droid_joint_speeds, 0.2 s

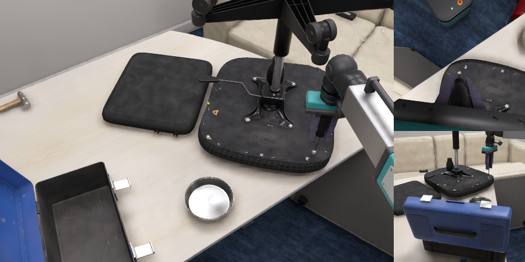R joints 24 88 173 0 -88 18, 683 -281 153, 0 0 -100, 67 74 0, 32. Torso joints 686. Camera 239 413 1070, 56 -33 -76, -54 -84 -3

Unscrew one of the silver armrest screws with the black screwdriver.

[0.00, 0.00, -0.003, 0.00, 0.00, -0.40, 1.00, -0.001]
